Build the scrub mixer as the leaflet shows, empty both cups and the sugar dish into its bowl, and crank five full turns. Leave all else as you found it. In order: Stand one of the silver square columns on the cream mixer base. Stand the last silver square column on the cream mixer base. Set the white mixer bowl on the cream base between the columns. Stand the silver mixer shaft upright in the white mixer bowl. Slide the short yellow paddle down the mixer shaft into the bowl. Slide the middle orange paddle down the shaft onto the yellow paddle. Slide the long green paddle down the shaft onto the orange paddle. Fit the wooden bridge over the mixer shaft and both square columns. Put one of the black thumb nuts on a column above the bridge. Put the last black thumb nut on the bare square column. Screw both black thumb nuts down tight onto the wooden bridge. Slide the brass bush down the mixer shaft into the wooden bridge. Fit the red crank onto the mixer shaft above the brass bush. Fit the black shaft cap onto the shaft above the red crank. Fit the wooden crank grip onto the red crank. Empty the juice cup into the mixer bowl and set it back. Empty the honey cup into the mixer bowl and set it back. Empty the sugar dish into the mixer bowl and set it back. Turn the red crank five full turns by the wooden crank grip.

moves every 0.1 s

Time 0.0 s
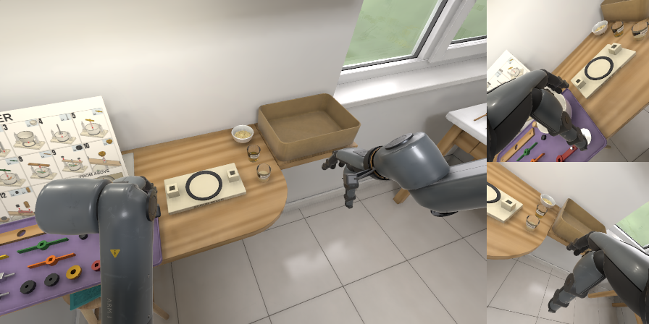C547 R557617342499600500486500599096t517487622i529606624m506607625r482607621e602506269 L443616321500600500514500401096t517513622i529394623m506393625r482393621e455624230 E491547

hold
R500498500 L500498500
R500491500e500491500 L500491500e500491500
R500483500e501483501 L500483500e500482499
R500477500e500477500 L500477500e500478500
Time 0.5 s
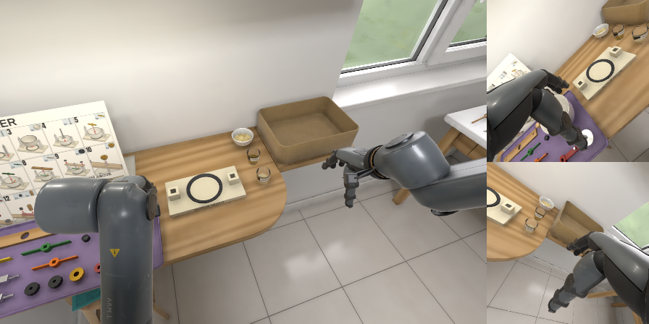C547 R557616342499600500486500599096t517487622i529606624m506607625r482607621e602507268 L443616321500600500514500401096t517513622i529394623m506393625r482393621e455625230 E491547

R500473499e497474497 L500473499e500479504
R499474499e497475497 L500474500e500479504
R499478500e499478499 L500478500e500479501
R500480500e500480500 L500481500e500479499
R501481500e501480500 L500481500e500479499
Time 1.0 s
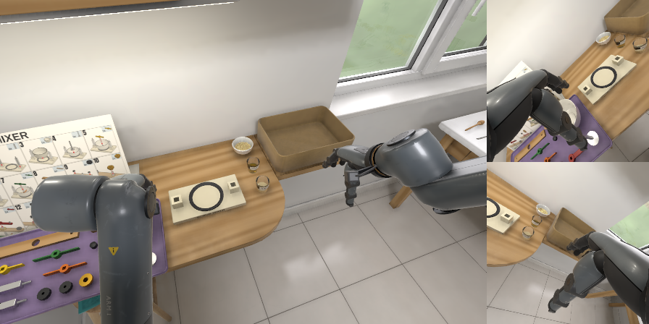C547 R557615342499600500486500599096t517487622i529606623m506607625r482607621e601505267 L443614321500600500514500401096t517513622i529394623m506393625r482393621e455625231 E491547

R500481500e501481501 L500481500e500479498
R500485500e503485503 L500485500e500479494
R500492500e503492503 L500493500e500487494
hold
L500500500
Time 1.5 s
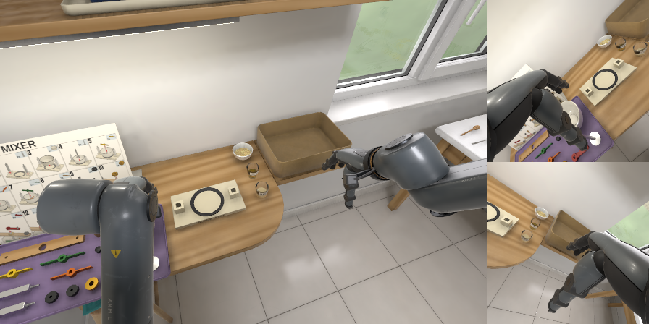C547 R557617342499600500486500599096t517487622i529606623m506607625r482607621e602506269 L443617321500600500514500401096t517513622i529394623m506393625r482393621e455624230 E491547

R500500500
hold
hold
Le493501500
Le485502499
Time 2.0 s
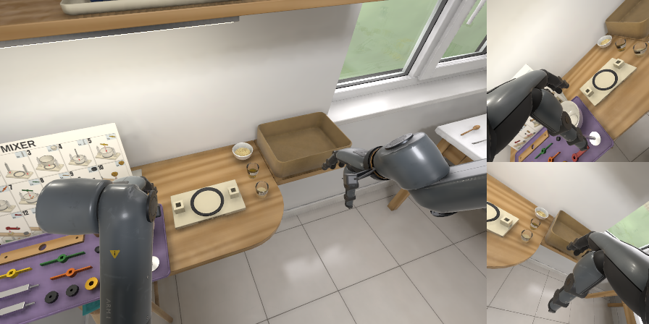C547 R557617342499600500486500599096t517487622i529606623m506607625r482607621e602506269 L443616321500600500514500401096t517513622i529394623m506393625r482393621e454624230 E491547

hold
hold
hold
hold
B505500504
B519500513
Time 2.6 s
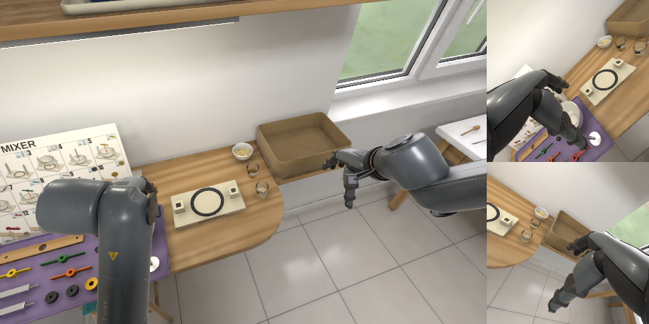C547 R557617342499600500486500599096t517487622i529606623m506607625r482607621e602506269 L443616321500600500514500401096t517513622i529394623m506393625r482393621e451624230 E491547

B533501524
L497503506 B540501530
R497503509 B537501527
B525500516
R501497494 L501497495 B507500509
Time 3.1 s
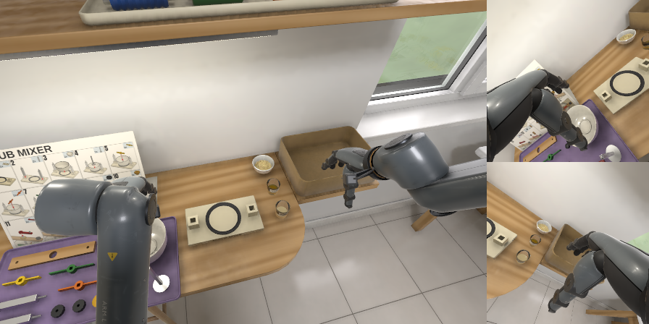C548 R558618341500600499486501599096t517487622i529606623m506607625r482607621e603506265 L443617320500600499514499401096t517513622i529394623m506393625r482393621e452624225 E491547

B492500515
R503495485 B483500532
L501497488 B477499551
R498497497 B473499561
R496502507 L496503506 B473499562
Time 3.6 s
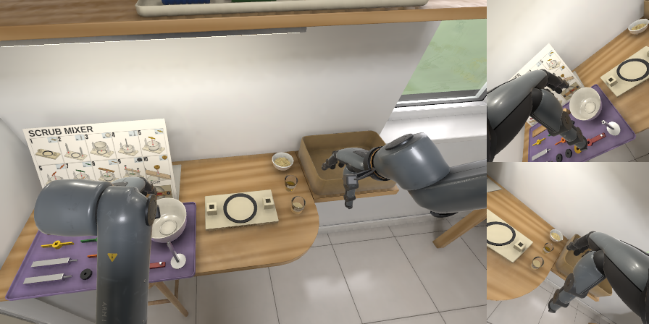C547 R557616343499600501486499599096t517487622i529606623m506607625r482607621e602506271 L443616322499600501514501401096t517513622i529394623m506393625r482393621e451624232 E491547

B477499554
B483499541
B490500522
R502498497 L502498498 B497500500
R502500500 B500500478
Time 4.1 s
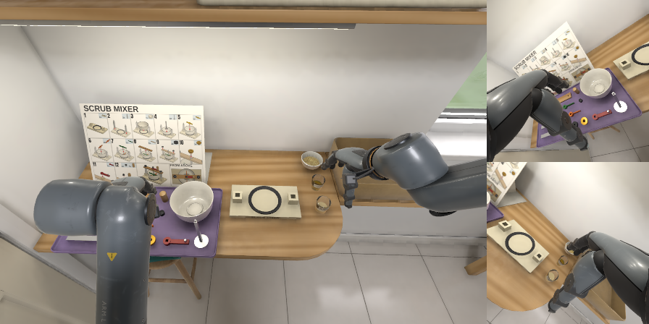C547 R557616343499600500486499599096t517487622i529606623m506607625r482607621e602506270 L443616321500600501514501401096t517513622i529394623m506393625r482393621e452624231 E491547

B501500461
R502502502 L502501503 B500500453
B500500460
B500500477
hold
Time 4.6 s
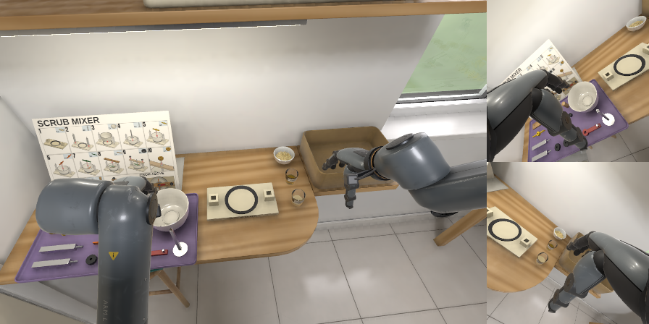C547 R557617342499600500486500599096t517487622i529606623m506607625r482607621e602506269 L443616321499600500514500401096t517513622i529394623m506393625r482393621e451624230 E491547

R496500501
hold
L499501501
hold
hold
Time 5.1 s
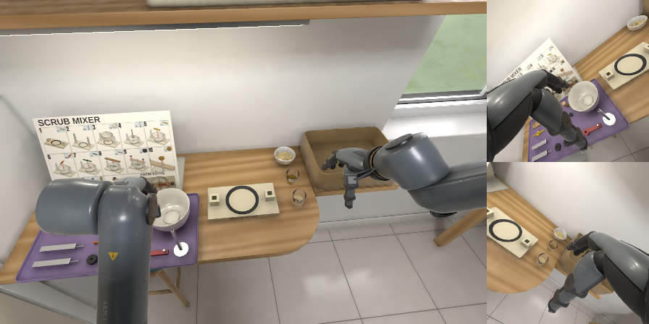C547 R557617342499600500486500599096t517487622i529606623m506607625r482607621e603506268 L443616321500600500514500401096t517513622i529394623m506393625r482393621e452624229 E491547

hold
hold
hold
hold
E510503
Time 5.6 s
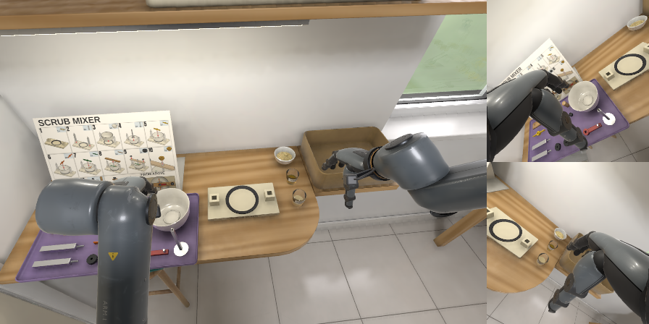C547 R557617342499600500486500599096t517487622i529606623m506607625r482607621e603506268 L443616321500600500514500401096t517513622i529394623m506393625r482393621e452624229 E491547

E534509
E561516
E575520
E567518
hold
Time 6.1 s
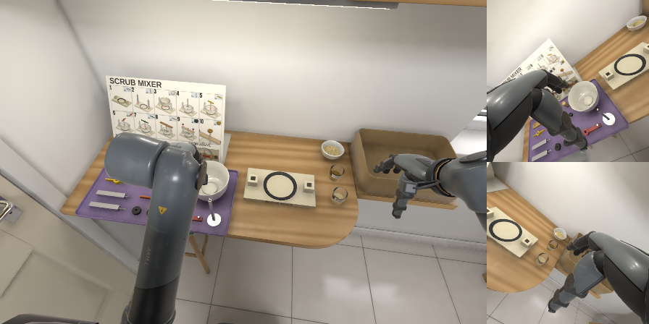C551 R586616322499600500514500599096t517487622i529606623m506607625r482607621e609505239 L470615334500600500486500401096t517513622i529394623m506393625r482393621e453623243 E508552

hold
hold
hold
hold
hold
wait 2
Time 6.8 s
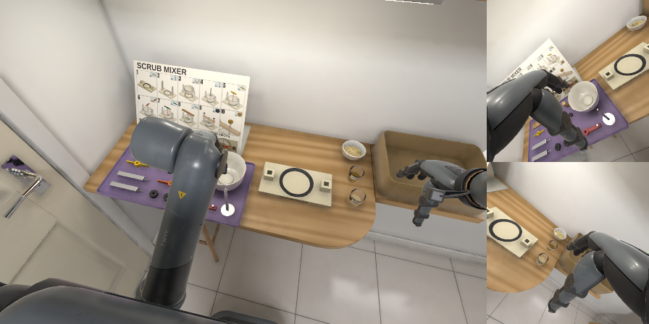C553 R592615316499600500520500598096t517487622i529606623m506607625r482607621e609504232 L477615336500600500479500402096t517513622i529394623m506393625r482393621e454623247 E511553

Lm500513500r500505501
Lm500539491r502527499
Li500501500m500556469r505559478
Lm500546455r504558453
Lm500523461r502535450
